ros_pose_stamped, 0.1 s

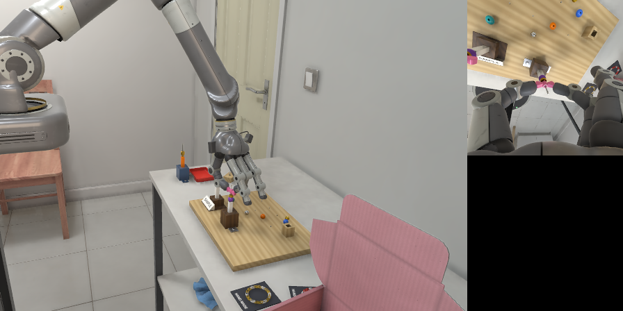R 575 -126 134, 5 -21 -98, 30 -93 21, 28, tips 0 -27 158, 30 94 176, 0 24 160, -30 95 177. Base. Camera 148 -997 602, 41 84 -35, 90 -42 5
pose: {position: {x: 0.5753, y: -0.1256, z: 0.1336}, orientation: {x: 0.982, y: 0.154, z: 0.009, w: 0.106}}
gripper: {position: 0.0280}
thumb: {thumb_x: 0.0000, thumb_y: -0.0273, thumb_z: 0.1580}
index: {index_x: 0.0303, index_y: 0.0940, index_z: 0.1762}
middle: {middle_x: 0.0000, middle_y: 0.0240, middle_z: 0.1599}
ring: {ring_x: -0.0303, ring_y: 0.0948, ring_z: 0.1765}
base: {forward: 0.0000, left: 0.0000, turn_left: 0.000}

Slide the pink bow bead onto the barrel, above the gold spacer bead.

pose: {position: {x: 0.5741, y: -0.1256, z: 0.1290}, orientation: {x: 0.982, y: 0.154, z: 0.010, w: 0.106}}
gripper: {position: 0.0133}
thumb: {thumb_x: 0.0000, thumb_y: -0.0236, thumb_z: 0.1566}
index: {index_x: 0.0303, index_y: 0.0941, index_z: 0.1762}
middle: {middle_x: 0.0000, middle_y: 0.0187, middle_z: 0.1576}
ring: {ring_x: -0.0303, ring_y: 0.0947, ring_z: 0.1766}
base: {forward: -0.0002, left: 0.0000, turn_left: 0.000}
